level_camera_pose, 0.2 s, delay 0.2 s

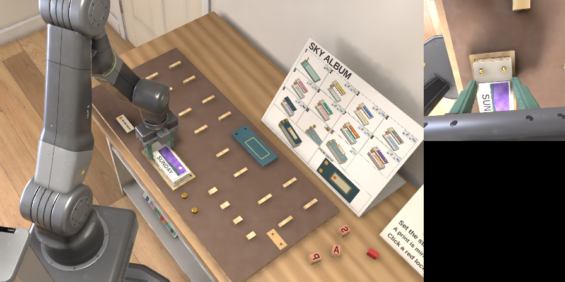R -149 1153 838, 0 100 0, 81 0 58, 57. Base. Camera 1208, 0 80 60, 100 0 0
R463788460500600500581500558057 B500500500

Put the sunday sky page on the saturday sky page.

R463789460500600500581500558072
